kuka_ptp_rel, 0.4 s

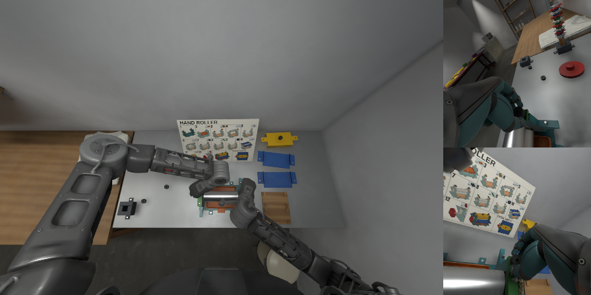R joints -14 25 -51 124 -32 -88 78, 292 -103 970, 1 0 -100, 92 -40 1, 19, tips 14 29 124, 24 62 125, 6 63 125, -10 43 56. L joints 70 17 -118 101 82 -95 -149, 292 106 968, 0 0 -100, 48 -87 -1, 19, tips 14 -29 125, 25 -62 125, 6 -63 125, -11 -43 56. Torso joints 583. Base. Head 0 69. Camera 216 0 1722, 36 0 -93, 0 -100 0

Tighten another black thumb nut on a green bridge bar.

R: PTP_REL {A1 11.27, A2 22.06, A3 -5.72, A4 5.30, A5 26.99, A6 28.68, A7 -29.34}
R: GRIP(25.2)
R: SET_thumb({thumb_x -0.1, thumb_y -3.8, thumb_z 0.2})
R: SET_index({index_x 0.1, index_y 3.9, index_z 0.5})
R: SET_middle({middle_x -0.1, middle_y 3.6, middle_z 0.2})
R: SET_ring({ring_x 0.0, ring_y -0.1, ring_z 1.1})
L: PTP_REL {A1 -4.91, A2 11.59, A3 10.05, A4 -1.37, A5 12.52, A6 11.15, A7 27.33}
L: GRIP(24.4)
L: SET_thumb({thumb_x 0.7, thumb_y 3.3, thumb_z 0.4})
L: SET_index({index_x 0.1, index_y -3.9, index_z 0.3})
L: SET_middle({middle_x 0.0, middle_y -3.8, middle_z 0.2})
